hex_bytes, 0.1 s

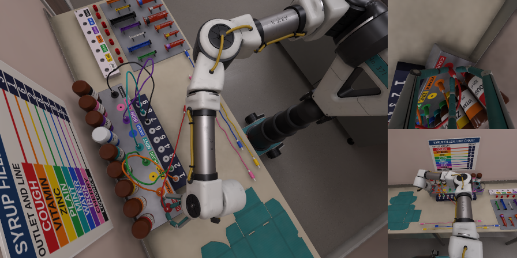R -45 698 -105, -52 83 -21, -74 -56 -37, 22, tips 0 -18 199, 15 8 199, -15 8 199. Base. Camera 784, 6 96 26, 100 -7 0

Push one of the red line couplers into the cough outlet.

8058107FB7EF801825DC9800800800800800800800800800800800800
